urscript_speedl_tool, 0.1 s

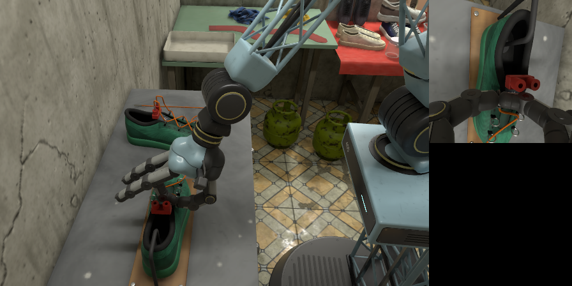R -81 596 485, -38 91 -17, -92 -38 2, 0, tips 0 -14 157, 30 116 164, 0 7 159, -30 113 166. Camera 701, 1 65 76, 100 -1 0

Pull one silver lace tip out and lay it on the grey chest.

speedl(in_tool([0.010, 0.006, -0.010, 0.21, 0.39, 0.38]), a=5)
rq_move(255)
set_thumb([0.000, 0.000, 0.000])
set_index([0.000, 0.000, 0.000])
set_middle([0.000, 0.000, 0.000])
set_ring([0.000, 0.019, -0.007])
